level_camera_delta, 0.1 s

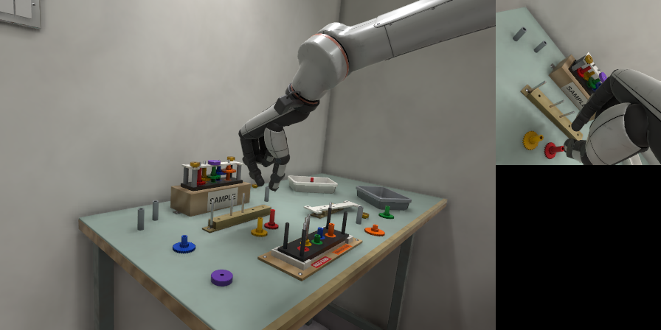R 52 143 653, 15 95 26, -75 -6 66, 4, tips 22 48 176, 22 85 178, 9 62 105, -14 57 94, -30 56 85. Base. Camera 1065, 1 17 99, 100 -7 0

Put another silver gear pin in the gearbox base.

R472501538502502501499t500500500i500500500m500499501r500500500l500500500 B500500500
